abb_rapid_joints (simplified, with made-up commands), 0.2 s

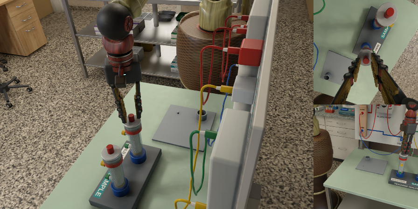R joints 40 47 13 50 0 71 147, 629 -508 232, -1 0 -100, -12 -99 0, 30. Torso joints 281. Base. Camera 1240 -523 734, -77 12 -62, 21 97 -8
MoveAbsJ [40.2,46.6,13.1,49.6,-0.4,70.9,146.8], v10, fine, tool0;
g_MoveTo 30.0;
Set_torso [280.5];
Set_base [0.0,0.0,0.0];

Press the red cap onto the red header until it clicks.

MoveAbsJ [40.2,46.4,12.8,49.4,-0.4,71.6,146.8], v30, fine, tool0;
g_MoveTo 70.0;
